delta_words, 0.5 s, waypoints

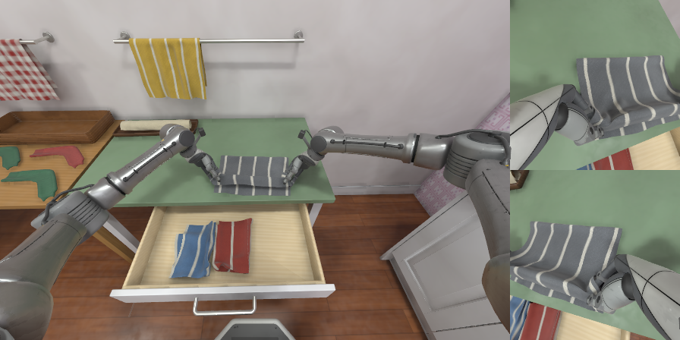R 122 579 499, -58 61 -55, 1 67 74, 0, tips 17 44 134, 25 58 136, 7 55 135, -12 56 131. L -147 580 513, 57 61 -56, 0 -67 -74, 0, tips 17 -41 135, 25 -54 136, 7 -56 135, -12 -56 131. Base. Head 0 46. Camera 1426, 0 72 69, 100 0 0

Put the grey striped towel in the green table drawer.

R right 0 open 21t498488500i500512499m500515500r500514500 L right 0 open 21t499510499i500484500m500486500r500486500 B500500500
